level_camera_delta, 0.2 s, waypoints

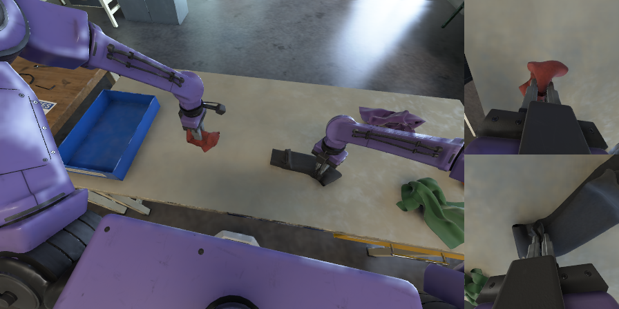R 341 621 292, 11 98 -15, -60 18 78, 8. L -122 528 390, 0 100 0, 24 0 97, 20. Base. Head 12 60. Camera 1466, 0 87 50, 100 0 0

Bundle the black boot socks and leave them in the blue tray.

R498490500501499500526 L481495506500500500493 B500500500
